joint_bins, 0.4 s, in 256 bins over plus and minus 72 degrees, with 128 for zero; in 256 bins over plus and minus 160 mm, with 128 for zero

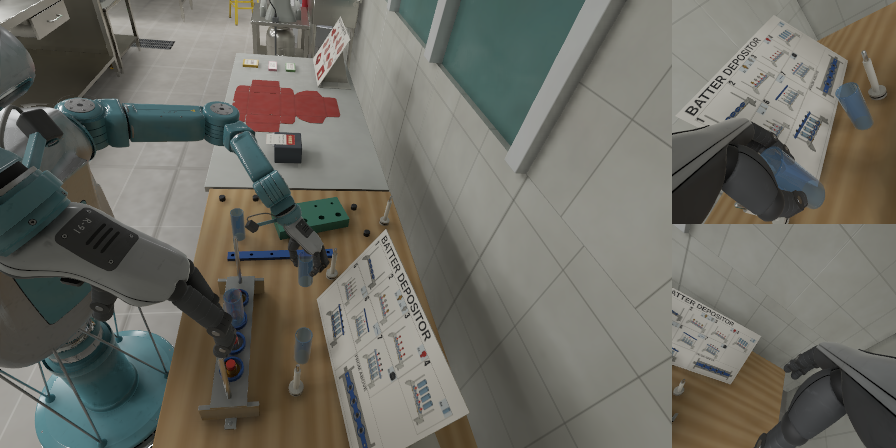R joints 121 31 -50 73 66 -114 32, 553 -250 543, 0 0 -100, 100 0 0, 96, tips 15 -12 123, 21 106 124, 4 106 125. L joints 88 42 -87 93 57 -54 44, 616 177 137, 3 -3 -100, -96 28 -3, 33, tips 15 -21 124, 24 -69 126, 6 -70 125. Torso joints 261. Base. Camera 707 -406 856, -4 73 -69, 98 16 11

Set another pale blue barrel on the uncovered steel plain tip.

128 128 128 128 128 128 128 255 128 128 128 128 128 128 128 128 128 133 110 128 140 111 102 170 49 129 127 128 128 128 128 128 128 128 128 128 128 128
